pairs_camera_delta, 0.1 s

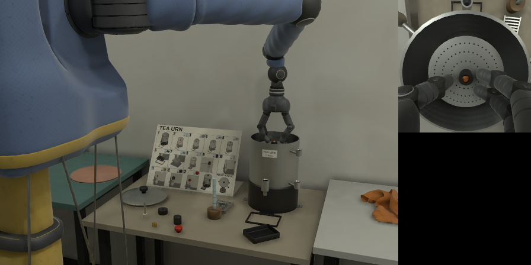R 311 22 1829, 1 97 24, -93 -9 37, 34, tips 0 -29 176, 15 28 178, -15 26 178. Base. Camera 779, -1 -97 -26

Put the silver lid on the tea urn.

position x=+0 y=-36 z=-10 grip=+14 thumb thumb_x=+0 thumb_y=-6 thumb_z=+0 index index_x=+0 index_y=+6 index_z=+0 middle middle_x=+0 middle_y=+8 middle_z=+0 | base forward=+0 left=+0 turn_left=+0.0
